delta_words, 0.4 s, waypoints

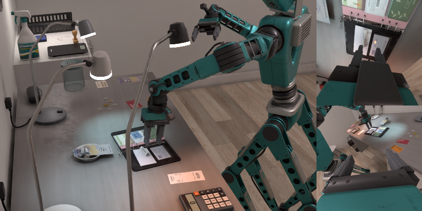R 196 652 2042, -31 34 -89, -91 15 38, 94. L -45 843 1433, -14 99 -7, 92 16 37, 38. Camera 905, -1 44 90, 100 3 0

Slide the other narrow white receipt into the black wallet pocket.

R right 0 L right 36 up 15 near 92 tipnear 6 cw 7 tipleft 5
